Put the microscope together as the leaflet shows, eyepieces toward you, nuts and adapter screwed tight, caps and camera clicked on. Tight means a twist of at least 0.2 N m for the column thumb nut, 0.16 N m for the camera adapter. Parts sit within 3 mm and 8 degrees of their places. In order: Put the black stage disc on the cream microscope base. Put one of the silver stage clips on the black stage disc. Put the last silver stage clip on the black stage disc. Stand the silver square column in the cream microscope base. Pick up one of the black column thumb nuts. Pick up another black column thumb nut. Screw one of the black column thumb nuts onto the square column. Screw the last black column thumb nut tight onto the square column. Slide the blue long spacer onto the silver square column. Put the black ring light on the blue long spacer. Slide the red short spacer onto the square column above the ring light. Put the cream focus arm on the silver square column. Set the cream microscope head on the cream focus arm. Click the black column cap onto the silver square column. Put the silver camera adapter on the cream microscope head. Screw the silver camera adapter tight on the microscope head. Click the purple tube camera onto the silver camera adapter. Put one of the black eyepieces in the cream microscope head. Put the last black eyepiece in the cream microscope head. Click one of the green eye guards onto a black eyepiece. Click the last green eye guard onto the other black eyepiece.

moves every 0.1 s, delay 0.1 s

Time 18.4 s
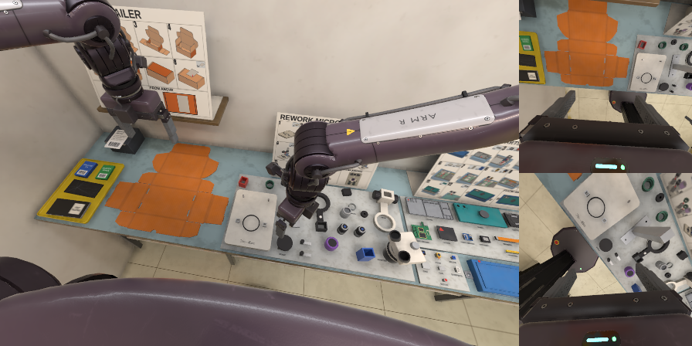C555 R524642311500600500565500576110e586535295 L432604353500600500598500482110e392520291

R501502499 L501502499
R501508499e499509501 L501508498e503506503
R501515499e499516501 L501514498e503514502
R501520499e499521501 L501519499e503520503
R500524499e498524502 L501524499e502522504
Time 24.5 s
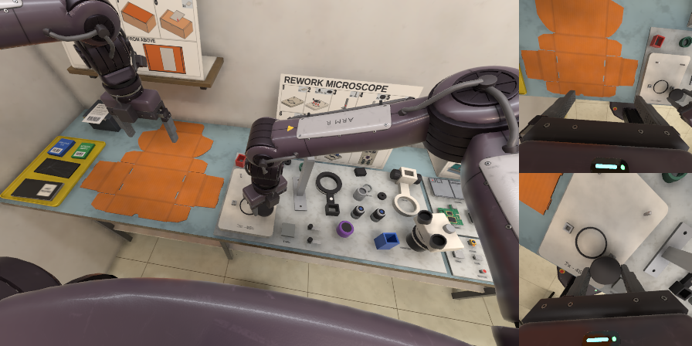C555 R503650325500600499588500548056e565546302 L432604353500600500598500482110e393520291

R481505510501510501500
R488507506501506501500
R495508503501503500500
R499505501
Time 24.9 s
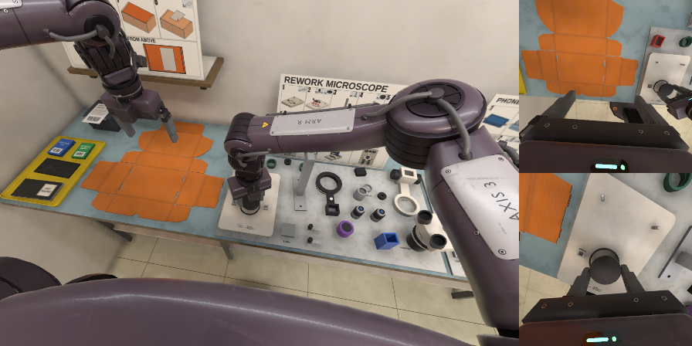C555 R494653330500600500594500535056e555550303 L432604353500600500598500482110e393520291

hold
hold
hold
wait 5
R501505498499500500500
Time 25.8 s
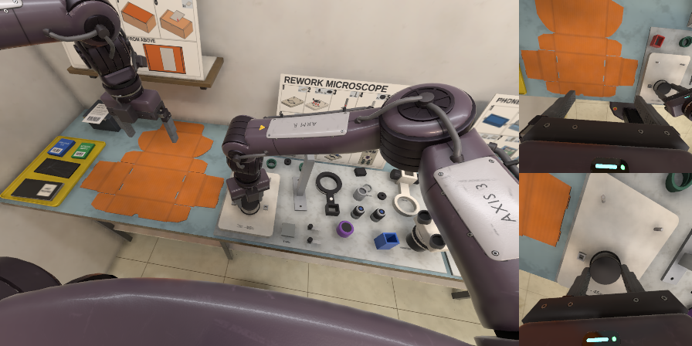C555 R494654330500600500594500534056e554551303 L432604353500600500598500482110e393520291

R501510497
R501509498
R501505499
R500504499
